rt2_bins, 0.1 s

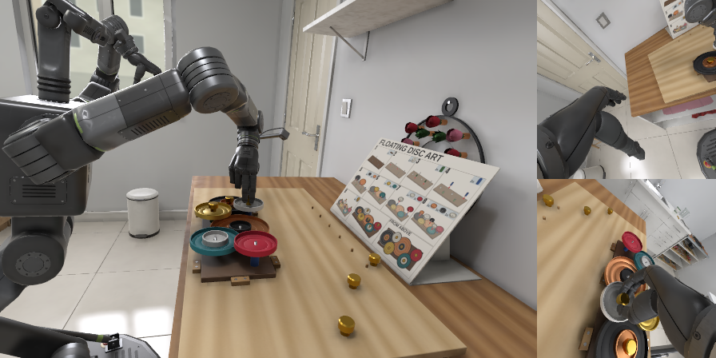R 477 -190 100, -1 0 -100, -48 -88 0, 20, tips 15 29 125, 25 64 126, 7 63 125, -10 43 56, -22 42 51. L 281 250 348, 0 -1 -100, -100 0 0, 96, tips 15 12 123, 21 -106 124, 4 -106 125, -13 -107 122, -28 -104 102. Base. Camera 158 -883 372, 46 84 -27, 89 -46 7

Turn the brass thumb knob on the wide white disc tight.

0 128 128 129 128 128 154 197 128 127 128 128 129 128 128 129 128 128 128 128 128 128 128 128 128 128 128 128 128 0 128 128 128 128 128 128 128 128 128 128 128 128 128 128 128 128 128 128
